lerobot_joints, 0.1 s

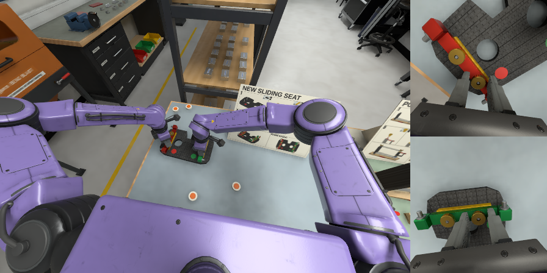R joints 98 0 62 89 79 73 156, 419 74 54, 0 0 -100, -100 4 0, 34. L joints 109 57 46 115 -72 -71 -160, 438 262 53, 0 0 -100, -80 -60 0, 34. Torso joints 824. Base. Head 9 58. Camera 118 11 675, 52 8 -85, 16 -99 0
{"right_j1.pos": 97.6, "right_j2.pos": 0.2, "right_j3.pos": 61.9, "right_j4.pos": 88.6, "right_j5.pos": 78.7, "right_j6.pos": 73.3, "right_j7.pos": 156.1, "right_grip.pos": 37, "left_j1.pos": 109.3, "left_j2.pos": 57.5, "left_j3.pos": 45.7, "left_j4.pos": 114.5, "left_j5.pos": -72.3, "left_j6.pos": -70.8, "left_j7.pos": -160.0, "left_grip.pos": 37, "t1.pos": 823.6, "forward.pos": 0.0, "left.pos": 0.0, "turn_left.pos": 0.0, "pan.pos": 9.0, "tilt.pos": 58.1}

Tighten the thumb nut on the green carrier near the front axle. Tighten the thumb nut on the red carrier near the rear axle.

{"right_j1.pos": 98.3, "right_j2.pos": -0.3, "right_j3.pos": 61.1, "right_j4.pos": 88.4, "right_j5.pos": 80.2, "right_j6.pos": 72.3, "right_j7.pos": 128.6, "right_grip.pos": 37, "left_j1.pos": 111.6, "left_j2.pos": 56.3, "left_j3.pos": 43.0, "left_j4.pos": 114.6, "left_j5.pos": -71.8, "left_j6.pos": -69.0, "left_j7.pos": -133.0, "left_grip.pos": 37, "t1.pos": 823.8, "forward.pos": 0.0, "left.pos": 0.0, "turn_left.pos": 0.0, "pan.pos": 9.0, "tilt.pos": 58.1}
